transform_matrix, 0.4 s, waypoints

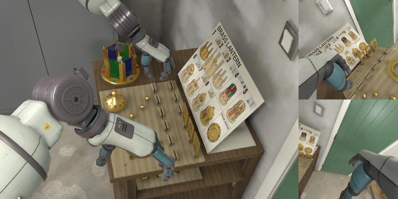R 492 -488 429, 0 -1 -100, 90 -44 0, 119, tips 21 -14 152, 30 130 154, 6 130 155. L 733 9 159, 3 -3 -100, -89 45 -4, 23, tips 21 -36 154, 30 -79 155, 6 -80 155. Base. Camera 382 -878 1109, 22 62 -75, 95 -32 2
right matrix: 0.443 0.897 -0.004 0.492 0.897 -0.443 -0.009 -0.488 -0.010 0.000 -1.000 0.429; gripper: 0.119; thumb: 0.021 -0.014 0.152; index: 0.030 0.130 0.154; middle: 0.006 0.130 0.155
left matrix: -0.455 -0.890 0.035 0.733 -0.891 0.454 -0.030 0.009 0.011 -0.045 -0.999 0.159; gripper: 0.023; thumb: 0.021 -0.036 0.154; index: 0.030 -0.079 0.155; middle: 0.006 -0.080 0.155
base: 0.000 0.000 0.000

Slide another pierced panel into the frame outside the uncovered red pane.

right matrix: 0.442 0.897 -0.003 0.492 0.897 -0.442 -0.008 -0.488 -0.008 0.000 -1.000 0.428
left matrix: -0.103 -0.994 0.040 0.798 -0.995 0.102 -0.005 -0.142 0.001 -0.040 -0.999 0.148
